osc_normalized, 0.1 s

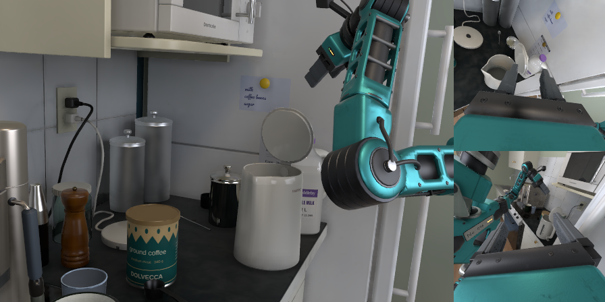R 314 -97 440, -25 97 -7, 90 25 36, 94. L 317 393 422, 83 -8 -55, 15 -92 35, 46. Camera -477 933 443, 90 -39 -20, -39 -92 6

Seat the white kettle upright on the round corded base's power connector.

[0.000, 0.000, 0.000, 0.000, 0.000, 0.000, -1.00, 0.117, -0.056, -0.036, 0.001, 0.105, 0.139, 0.01]
